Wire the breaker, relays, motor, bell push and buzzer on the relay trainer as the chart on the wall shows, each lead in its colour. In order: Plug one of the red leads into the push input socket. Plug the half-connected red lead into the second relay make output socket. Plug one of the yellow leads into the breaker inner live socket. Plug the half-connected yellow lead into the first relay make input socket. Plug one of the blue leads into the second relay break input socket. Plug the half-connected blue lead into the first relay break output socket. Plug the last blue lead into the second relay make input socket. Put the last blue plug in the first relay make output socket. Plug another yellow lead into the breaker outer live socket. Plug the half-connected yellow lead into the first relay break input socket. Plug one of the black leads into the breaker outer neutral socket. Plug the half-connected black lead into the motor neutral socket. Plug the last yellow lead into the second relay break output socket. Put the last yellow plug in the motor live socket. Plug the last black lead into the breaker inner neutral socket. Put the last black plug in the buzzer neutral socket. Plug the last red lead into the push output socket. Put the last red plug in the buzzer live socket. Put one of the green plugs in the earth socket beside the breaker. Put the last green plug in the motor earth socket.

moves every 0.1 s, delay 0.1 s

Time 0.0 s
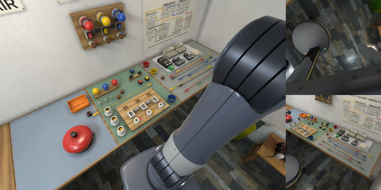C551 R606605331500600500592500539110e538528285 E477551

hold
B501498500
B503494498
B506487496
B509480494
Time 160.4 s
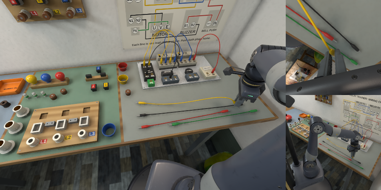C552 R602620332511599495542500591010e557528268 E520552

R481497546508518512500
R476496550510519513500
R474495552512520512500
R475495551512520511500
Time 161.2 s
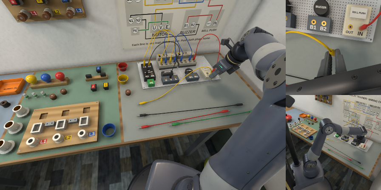C552 R584617374483595527585500553010e561535285 E520552

R475495552516520506500
R474494552516520505500
R475495551516520504500
R477496548515518503500
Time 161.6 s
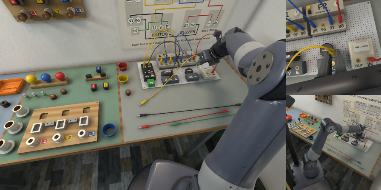C552 R573615397487585552597500525010e558537290 E520552

R481500539513515501500
R486504529510511500500
R492507516506506500500
R496509508503503500500
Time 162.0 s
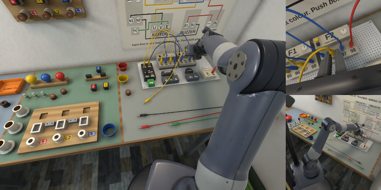C552 R565615415499573568600500502010e553541297 E520552

R498508502
R500505500
hold
hold
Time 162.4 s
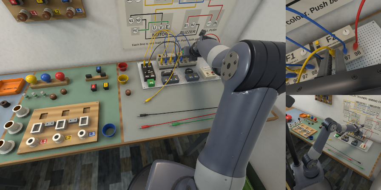C552 R564619417500572570600500500010e552542300 E520552

hold
R500501497501500500500
R500503497
R500504498501500500500
R500504499
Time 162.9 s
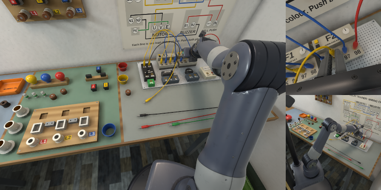C552 R564620417500571570600500500010e553542299 E520552

R500504498
R500503498
R501502499
hold
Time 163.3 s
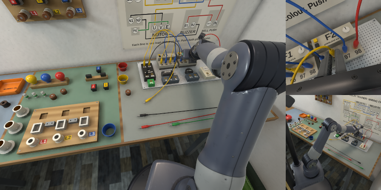C552 R564621417500570571600500500010e553542300 E520552

hold
R501506499
R501511499
R501515499
R501517499
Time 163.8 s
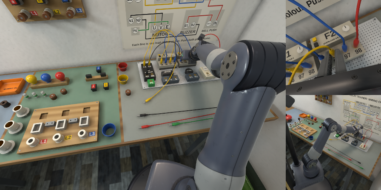C552 R564623417500570571600500500010e553543301 E520552

R501519499
hold
R501513498
R501509498
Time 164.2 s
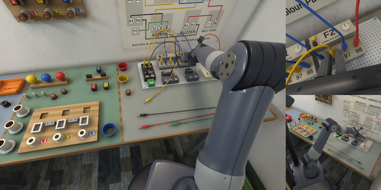C552 R564625417501568573600500500010e553543302 E520552

R501504498
R501499498
R501498498
hold
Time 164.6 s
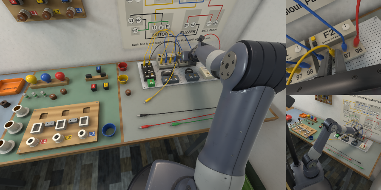C552 R564624417500570571600500500010e553543301 E520552

hold
R501498498500500500510
R501498498500500500507
hold
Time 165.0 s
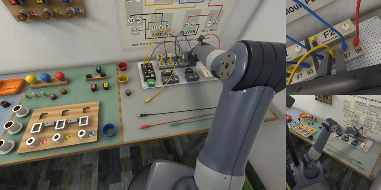C552 R564624417500570571600500500016e553543301 E520552

hold
R500499499
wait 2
R500498498
R500494495
R500488491
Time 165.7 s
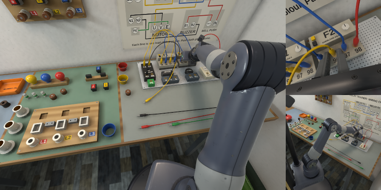C552 R564624416500570571600500500017e553543301 E520552

R500484485499500500500
R499481478498501500500
R497483469495503500500
R495488461492504501500
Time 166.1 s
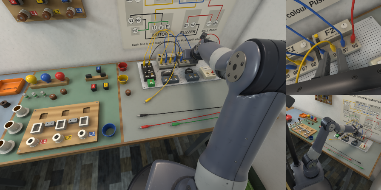C552 R564619412501571570600500500017e552538294 E520552

R492493453489506501500
R489498447485507501500
R486501446482509502500
R484502447480510503500
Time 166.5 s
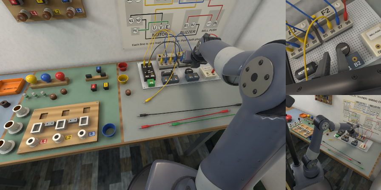C552 R560614390505582557600500491017e549531280 E520552

R481502451479510504500
R478503458478511505500
R476503467478511506500
R475503474478511507500
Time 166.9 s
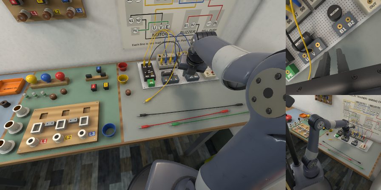C552 R552615370507595529597500475017e546529274 E520552

R474502481479511508517
R472502487479511509500
R472503492479511510500
R472503495480511511500
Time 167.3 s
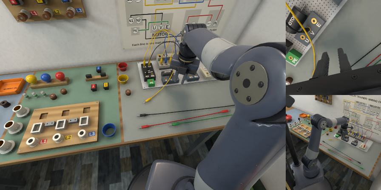C552 R543616361501600501592500461023e544532282 E520552

R472502496481511511500
R472501497481511512500
R472502497482511513500
R473503496483511514500
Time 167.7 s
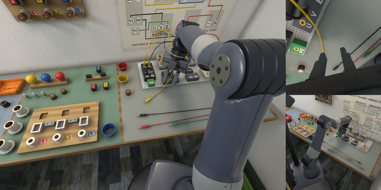C552 R530617359483595473584500446034e543539295 E520552

R473504493483511515500
R474506491484511515500
R478508490487510513500
R484509490490508511500
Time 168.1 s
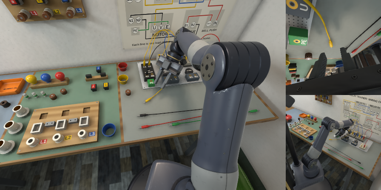C552 R516619357455576453572500431034e544545304 E520552

R489507492493505508500
R494506495496503504500
hold
R500501499
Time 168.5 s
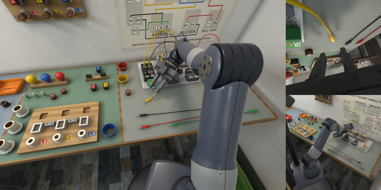C552 R511623354443565449566500425034e545548307 E520552

hold
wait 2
R499502497500500500482
R497505494500501501500
R494510491
